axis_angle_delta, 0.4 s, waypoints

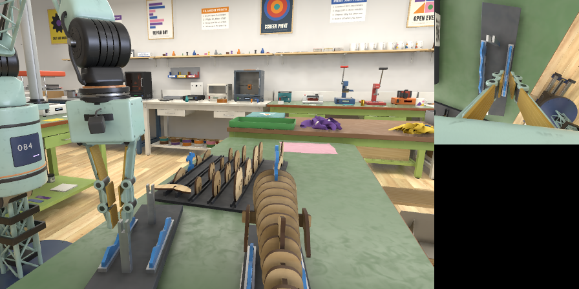R 839 -385 88, 2 1 -100, -96 -26 -3, 16. Camera 1202 -857 363, -29 93 -22, 95 30 0

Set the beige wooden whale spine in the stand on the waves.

position: 2.7 5.6 7.0; rotation: 0.42 0.40 -0.81 0.6; gripper: 2.2
